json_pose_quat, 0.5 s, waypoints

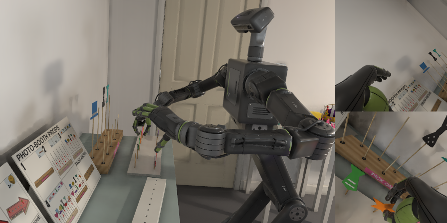R 485 -237 875, 5 -1 -100, 100 -4 5, 18, tips 15 30 124, 24 63 125, 6 63 125, -10 40 66, -21 40 59. L 446 423 1107, 55 -56 -62, -43 44 -79, 96, tips 15 12 123, 21 -106 124, 4 -106 125, -13 -107 122, -28 -104 102. Base. Camera 452 1234 1371, -6 -97 -24, -100 5 8
{"right": {"position": [0.485, -0.237, 0.875], "rotation": [0.020, 0.721, 0.692, 0.016], "gripper": 0.018, "thumb": [0.015, 0.030, 0.124], "index": [0.024, 0.063, 0.125], "middle": [0.006, 0.063, 0.125], "ring": [-0.010, 0.040, 0.066], "little": [-0.021, 0.040, 0.059]}, "left": {"position": [0.446, 0.423, 1.107], "rotation": [0.164, -0.341, 0.832, -0.405], "gripper": 0.096, "thumb": [0.015, 0.012, 0.123], "index": [0.021, -0.106, 0.124], "middle": [0.004, -0.106, 0.125], "ring": [-0.013, -0.107, 0.122], "little": [-0.028, -0.104, 0.102]}, "base": [0.000, 0.000, 0.000]}

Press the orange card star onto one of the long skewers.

{"right": {"position": [0.485, -0.237, 0.868], "rotation": [0.021, 0.721, 0.692, 0.017], "gripper": 0.009, "thumb": [0.015, 0.034, 0.124], "index": [0.024, 0.058, 0.125], "middle": [0.006, 0.058, 0.125], "little": [-0.021, 0.040, 0.060]}, "base": [0.000, 0.000, -0.001]}
